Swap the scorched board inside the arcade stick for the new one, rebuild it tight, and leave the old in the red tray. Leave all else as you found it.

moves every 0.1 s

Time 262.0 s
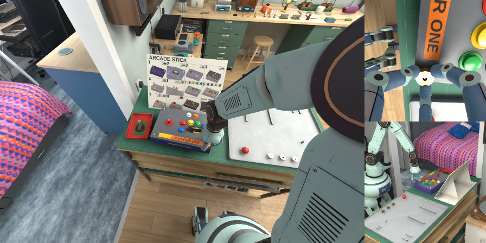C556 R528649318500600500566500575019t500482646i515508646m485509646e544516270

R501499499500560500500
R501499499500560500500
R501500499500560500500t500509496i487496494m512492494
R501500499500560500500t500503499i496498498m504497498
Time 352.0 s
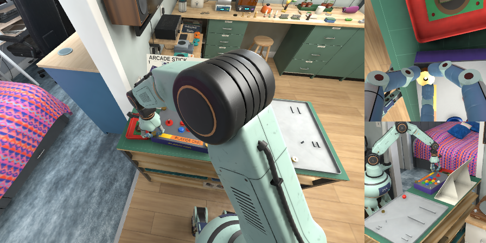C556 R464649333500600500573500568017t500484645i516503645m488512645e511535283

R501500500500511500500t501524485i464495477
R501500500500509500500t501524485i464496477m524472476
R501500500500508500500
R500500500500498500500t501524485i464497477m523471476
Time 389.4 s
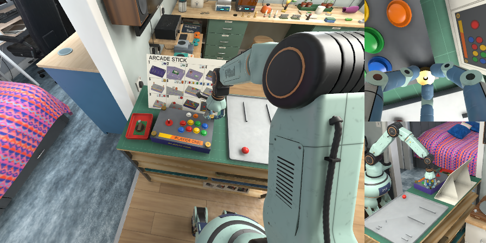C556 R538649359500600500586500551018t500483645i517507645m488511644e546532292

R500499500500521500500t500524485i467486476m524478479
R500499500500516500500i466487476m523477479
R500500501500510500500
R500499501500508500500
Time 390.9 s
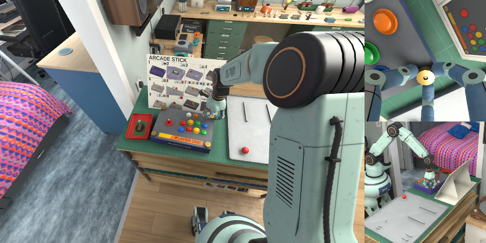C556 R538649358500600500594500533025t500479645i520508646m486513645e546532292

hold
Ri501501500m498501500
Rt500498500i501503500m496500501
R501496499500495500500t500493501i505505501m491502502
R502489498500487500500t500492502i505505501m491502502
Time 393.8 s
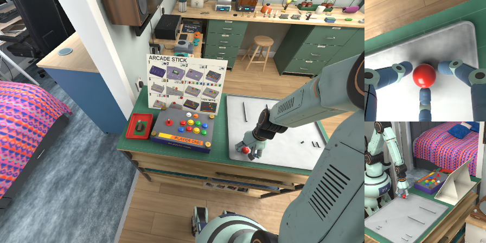C556 R575661316500600500445500584040t500473646i525514646m475514647e564521278

Rt500504500i496498500m504498500
R500501500500500500500t500505500i496498500m504498500
Ri496498500m504498500
Ri496498500m504498500
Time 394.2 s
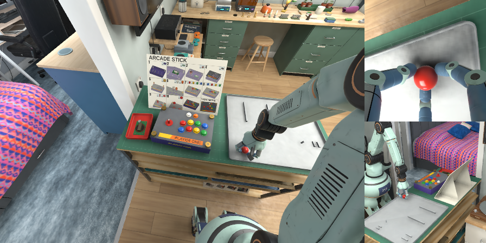C556 R576662316501600500446500584031t500478647i521512647m479512647e564522279

Rt500502499i497498499m504498499
R500499500500498500500t500506497i493496496m507495496
R500491500500492500500t500508496i490495495m510494495
R498482500500484500500
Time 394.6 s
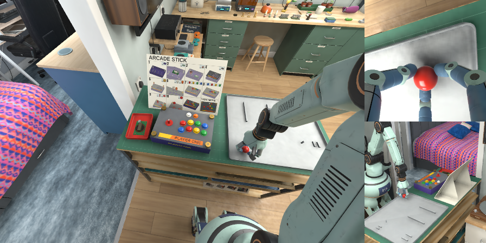C556 R575659316501600500439500579029t500479646i520511646m480512646e564521278

R491473503500473500500
R481469507500465500500
R466473512499462500500t500508497i490494496m511494495
R455481516499462500500m511493495
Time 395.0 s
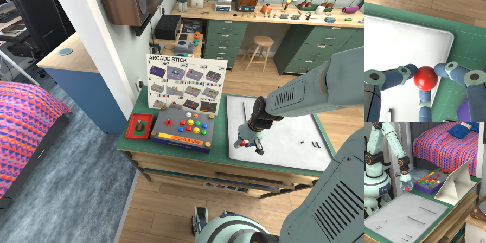C556 R565647320501600500408501538029t500479646i520511646m480512646e558515270

R450485518500462500500
R449485519500462501500i490494495
R448487519500462501500
R447489519500461501500
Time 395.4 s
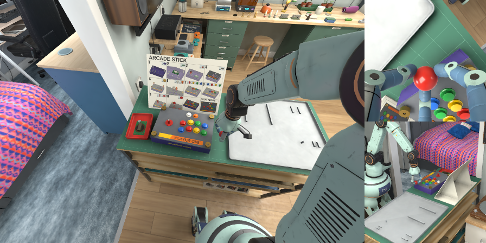C556 R543641328501600500402501482028t500479646i519511646m480511646e550515270

R447491518500461501500
R447492519500462501500
R447492519500462501500
R447492519500461501500
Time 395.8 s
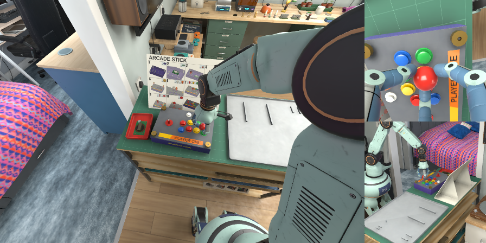C556 R520638336501600500428501431028t500479646i519511646m480511646e542518274

R448492519500462501500
R448493519500462501500
R448493519500462501500
R449493518500461501500
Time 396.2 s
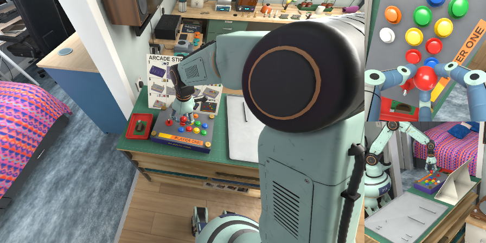C556 R497634345501600500478500403028t500479646i519511646m480511646e532523280

R454493516501462501500
R462494514501463501500
R473496510500470501500
R482498506500478500500
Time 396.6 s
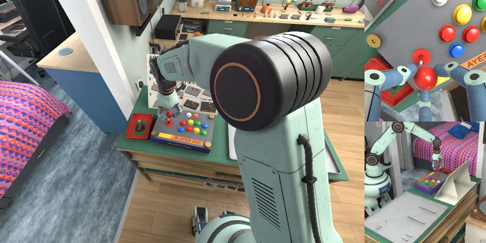C556 R482632350501600500527500404028t500479646i519511646m480511646e524530284

R491499503501488500500
hold
R501499500500500501500
hold
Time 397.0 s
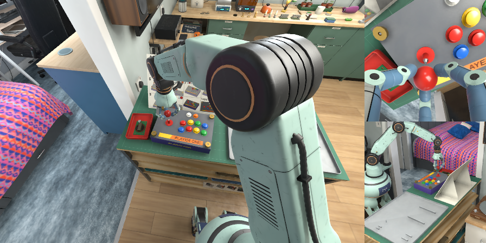C556 R481632350500600500534500406028t500479646i519511646m480511646e522531285

hold
R500501500
R500503500i491493496
R500505501
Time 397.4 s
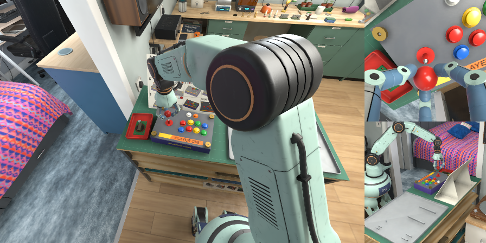C556 R481632350500600500533500406028t500478646i519511646m480511646e523531285

R501505501
R501505501
R501506501
R500506501
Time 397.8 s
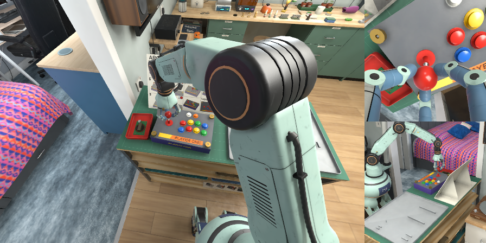C556 R481635351500600500533500406028t500478646i520510646m480511646e522532286

R500506500
R500506500
R500506500
R500505500
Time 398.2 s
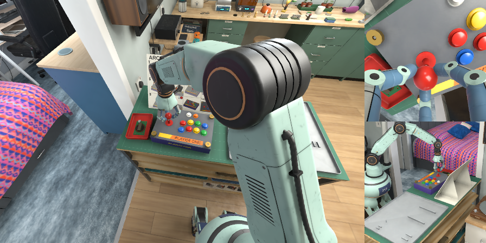C556 R481638351500600500533500406028t500478646i520510646m480511646e522533287

R500505500
R500505500
R500504500
R500500500
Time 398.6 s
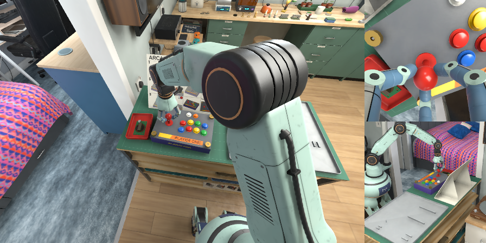C556 R481639351500600501533501406028t500478646i520510646m481511646e521533287

hold
hold
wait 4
R500500500i490495496
R500499500
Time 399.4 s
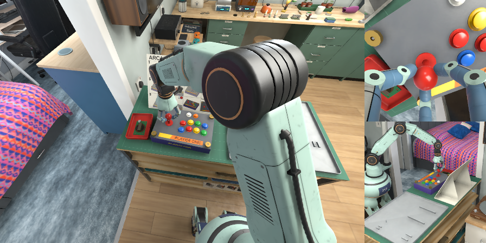C556 R481639351500600500533500406028t500478646i520510646m481511646e522533287

R500498500
R499499499
hold
R500502500
